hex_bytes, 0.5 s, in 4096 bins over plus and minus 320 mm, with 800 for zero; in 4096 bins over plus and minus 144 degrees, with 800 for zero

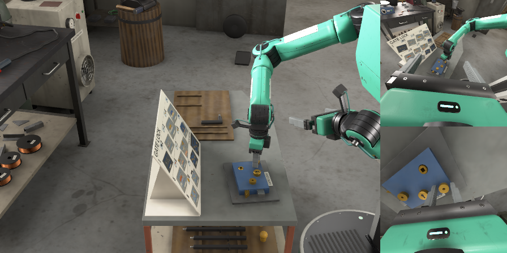R 235 1099 1400, 1 100 0, 28 0 96, 34. L 326 703 1092, -40 37 84, 91 4 41, 110. Base. Camera 1152, -1 56 83, 100 1 0

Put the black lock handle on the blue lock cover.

80C80C79B800800803B018008027FE800800800000800800800
